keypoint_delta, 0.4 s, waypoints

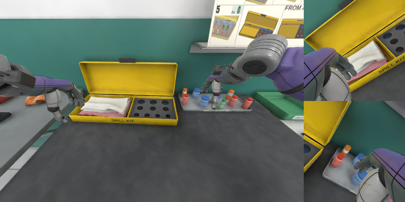R 246 258 355, 0 100 0, 9 0 100, 96, tips 15 -12 123, 24 106 124, 6 106 125, -10 40 66. L -253 224 238, 0 100 0, -1 0 -100, 60, tips 15 -9 124, 21 -84 125, 4 -84 125, -13 -85 121. Base. Head 0 38. Camera 416, 0 62 79, 100 0 0

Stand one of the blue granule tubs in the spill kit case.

R499500500t500499500i500500500m499500500r500500501 L500501499499500497499499506t500500500i500500500m500500500r500500500 B511457498
